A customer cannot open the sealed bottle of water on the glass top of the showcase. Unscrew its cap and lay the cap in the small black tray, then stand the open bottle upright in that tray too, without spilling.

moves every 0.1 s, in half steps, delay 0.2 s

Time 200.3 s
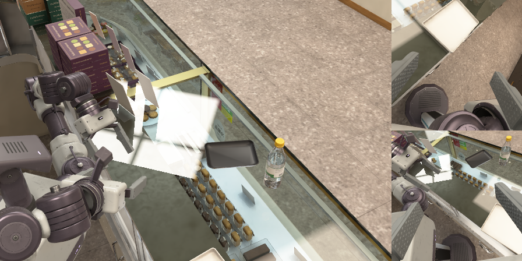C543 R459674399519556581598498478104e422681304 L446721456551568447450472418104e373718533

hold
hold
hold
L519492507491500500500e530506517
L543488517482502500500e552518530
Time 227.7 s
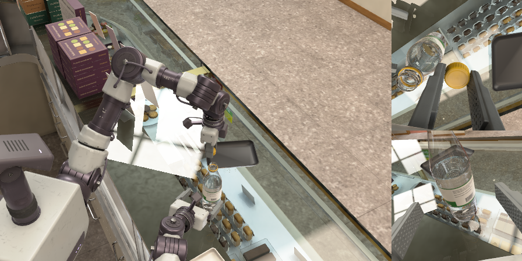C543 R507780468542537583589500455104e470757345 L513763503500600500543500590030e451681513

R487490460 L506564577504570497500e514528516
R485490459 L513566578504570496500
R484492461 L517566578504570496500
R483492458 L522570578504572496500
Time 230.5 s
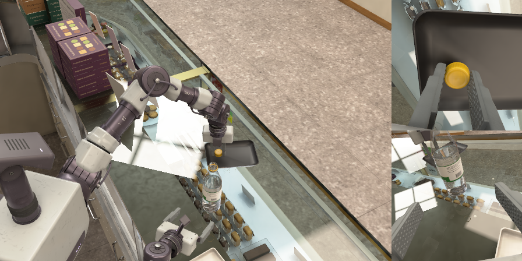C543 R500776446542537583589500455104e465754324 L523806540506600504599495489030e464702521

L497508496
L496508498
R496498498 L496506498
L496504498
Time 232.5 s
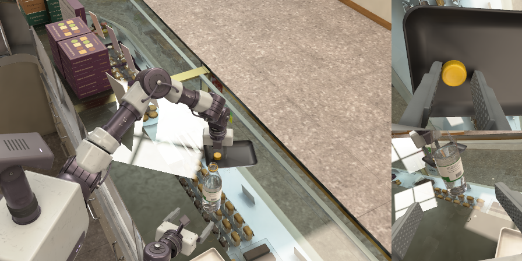C543 R500776446542537583589500455104e465754324 L523809540506600504599495489040e464703521

L487436471495550473540
L475446456496566467540
L468454444499572462537e393478536
L465462436502574456500e391486531
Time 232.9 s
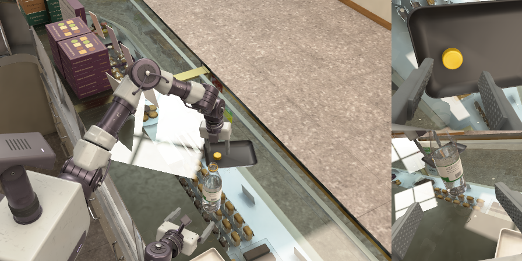C543 R500776446542537583589500455104e465754324 L522797536519598498592481465072e448695527

L462466432504574455500e396492524
L458468428508576453500e399500519
L453468428512572448500
L449468428516568445500
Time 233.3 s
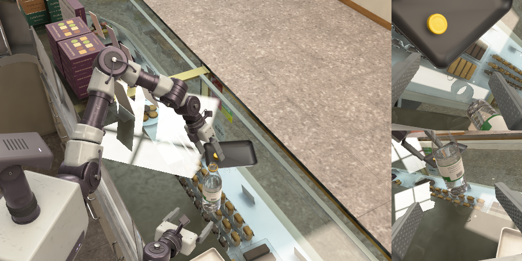C543 R499775446542537583589500455104e465754324 L514789523545588483549459423104e423692532

L448466425519566445500
L452468429521562444500
L457472434523554444500
L469478442520544450500
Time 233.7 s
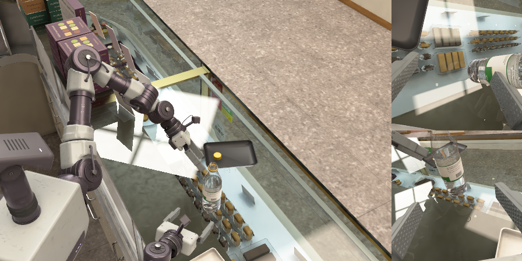C543 R499776446542537583589500455104e465754324 L504782507564568465489463408104e403696534

L481482448518536455500
L497490456516528459500
L509498464515522465500
L507500477509514478500
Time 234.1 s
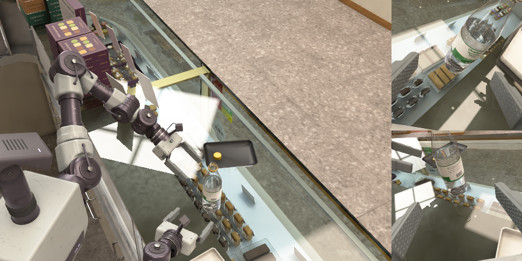C543 R499776446542537583589500455104e465754324 L498778495573549452451488413104e396704537

hold
hold
hold
hold
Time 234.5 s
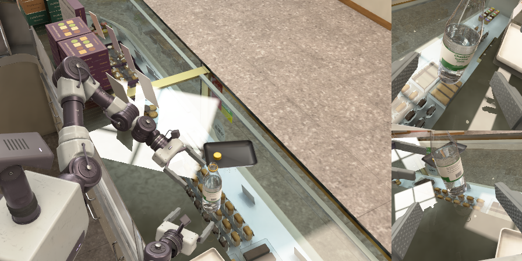C543 R500776446542537583589500455104e465754324 L500778492575542449444500417104e396708539

hold
L497500501
hold
L497500501
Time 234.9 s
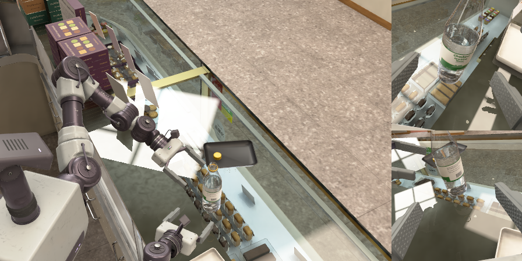C543 R499776446542537583589500455104e465754324 L500778491575542449444500417104e396708539

hold
hold
hold
L508502488500500500480
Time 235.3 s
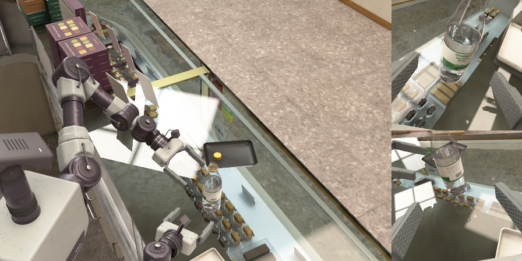C543 R499776446542537583589500455104e465754324 L500778492575542449444500417104e396709539

L520508478
L532516471
L540520469
L544524466503500499500
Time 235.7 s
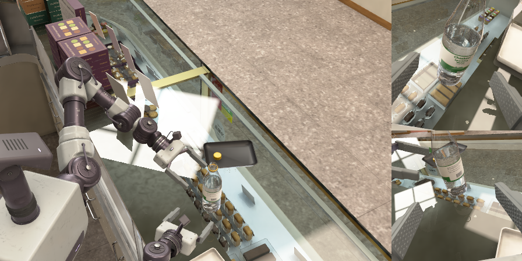C543 R499776446542537583589500455104e465754324 L503780489575542449444500417095e402711541

L541524467
L538520470
L531516473
L524514478
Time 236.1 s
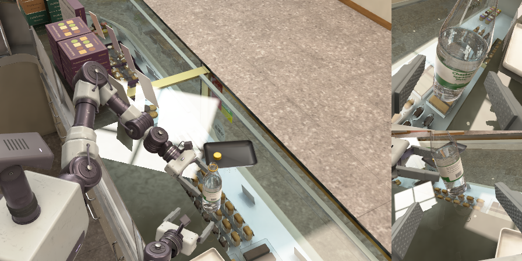C543 R500776446542537583589500455104e465754324 L513785482575542449443500418084e414719544

L517510484
hold
L499498497
hold
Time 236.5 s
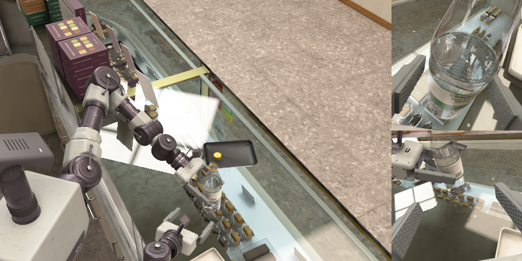C543 R500776446542537583589500455104e465754324 L518788478575542449444501417084e420723545

hold
L496498498500500500474
hold
hold
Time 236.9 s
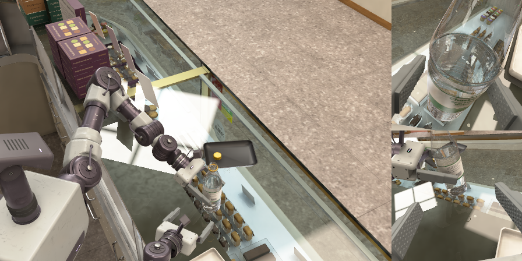C543 R499776446542537583589500455104e465754324 L518788478575542449444501417084e420723545

hold
hold
hold
hold
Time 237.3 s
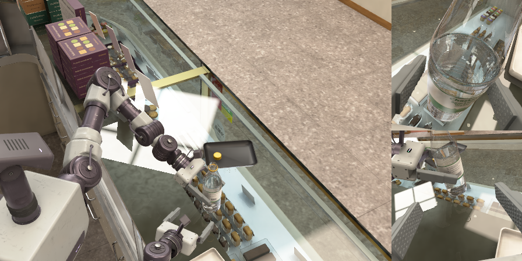C543 R500776446542537583589500455104e465754324 L518788478575542449444500417076e420723545

hold
hold
hold
L497498496500500500497
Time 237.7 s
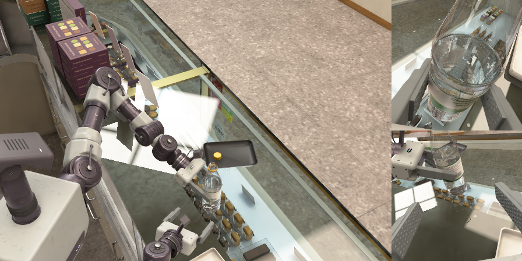C543 R500776446542537583589500455104e465754324 L518788478575542449444500417060e420723545

L497498496500500500497
L496498498500500500497
hold
hold
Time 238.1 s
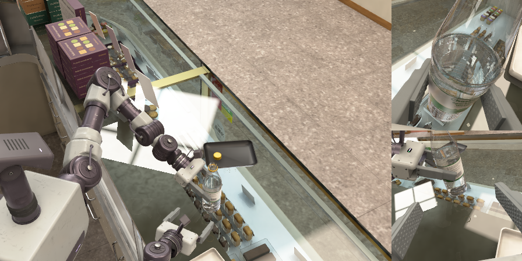C543 R499776446542537583589500455104e465754324 L518788478575543449444500417060e420723545

hold
hold
L496484498
L496470498
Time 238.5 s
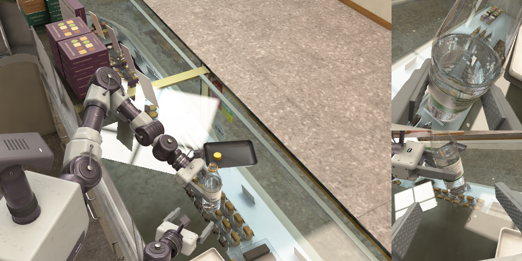C543 R500776446542537583589500455104e465754324 L518788478575543449444500417060e420723545

L496460498
L496460498499500497500
L495472497
L496488498
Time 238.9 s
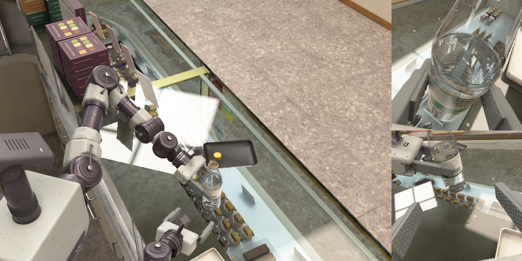C543 R500776446542537583589500455104e465754324 L519783479575543449444500417060e418720544

hold
hold
L506496519500494500500
L517496542500488500500
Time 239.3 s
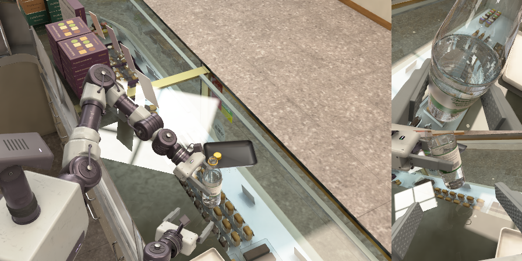C543 R500776446542537583589500455104e465754324 L519781478575542449444500417060e417720544

L524494563501478498500
L531496576501470498500
L534496580500466500500
L536496580500464500500
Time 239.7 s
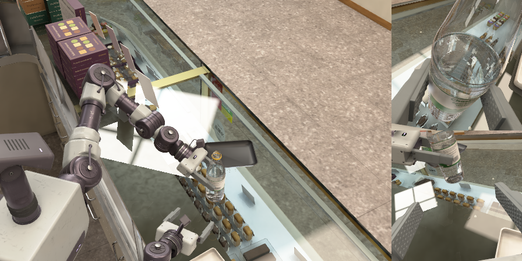C543 R500776446542537583589500455104e465754324 L523781489581542458454500411060e416719544

L535496582501464498500
L532498583501464498500
L534498588500464500500
L533496590500464500500
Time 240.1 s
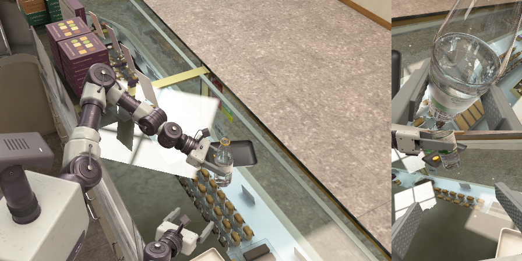C543 R500776446542537583589500455104e465754324 L532781507589542481479501402060e418720544

L534496593501466498500e523520503
L533498590501468498500e525524504
L531496582500472500500
L525496571500478500500
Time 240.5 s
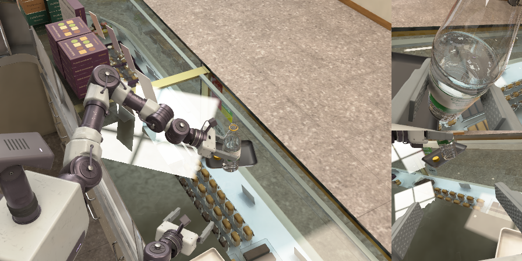C543 R500776446542537583589500455104e465754324 L540782527591542504504501400060e422722544

L516496553501484498500
L511494537501488498500
L502494519
hold
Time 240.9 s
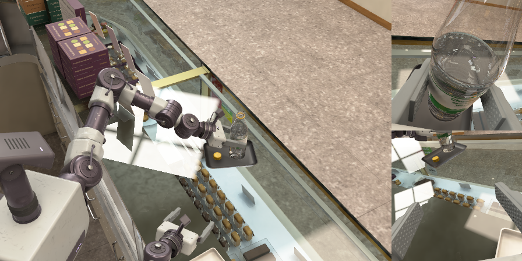C543 R500776446542537583589500455104e465754323 L546782541589542518519500402060e426725545

hold
hold
hold
hold
